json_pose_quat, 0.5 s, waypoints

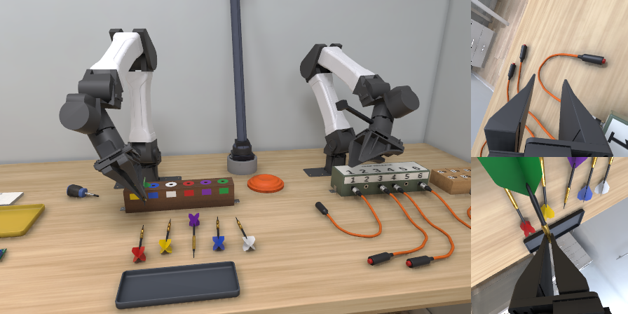R 365 -276 883, 47 45 -76, -15 89 44, 5. L 314 234 916, 63 -46 -63, -76 -21 -61, 38. Camera 1058 -167 1213, -93 13 -34, 14 99 -1
{"right": {"position": [0.365, -0.276, 0.883], "rotation": [0.254, -0.013, 0.937, 0.238], "gripper": 0.005}, "left": {"position": [0.314, 0.234, 0.916], "rotation": [0.060, -0.650, 0.625, -0.429], "gripper": 0.038}}

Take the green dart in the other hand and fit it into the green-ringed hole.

{"right": {"position": [0.328, -0.161, 0.896], "rotation": [0.098, 0.163, 0.891, 0.413], "gripper": 0.000}, "left": {"position": [0.291, 0.113, 0.939], "rotation": [0.034, -0.454, 0.767, -0.453]}}
